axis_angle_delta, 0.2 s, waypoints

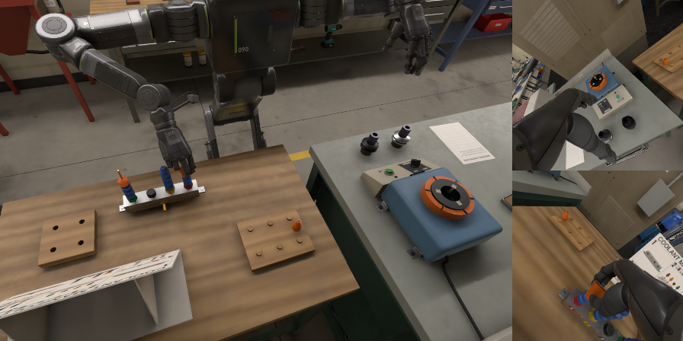R 355 -310 969, 7 -1 -100, 97 22 7, 15, tips 16 34 123, 24 64 125, 6 64 124, -10 43 56, -22 42 51. L 332 352 1224, 0 0 -100, -100 0 0, 96, tips 15 12 123, 21 -106 124, 4 -106 125, -13 -107 122, -28 -104 102. Base. Camera 917 -317 1640, -57 25 -78, 33 94 6

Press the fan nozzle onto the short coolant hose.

right position: -0.1 -0.2 -1.7; rotation: -0.10 0.99 0.08 0.8; gripper: 0.0; thumb: 0.1 2.4 -1.0; index: -0.2 -1.2 -0.4; middle: -0.1 -1.3 -0.5; ring: 0.0 0.0 0.0; little: 0.1 -0.1 0.1
left position: 0.1 0.0 0.0; rotation: 0.62 0.78 0.02 0.1
base: 0.0 0.0 0.0
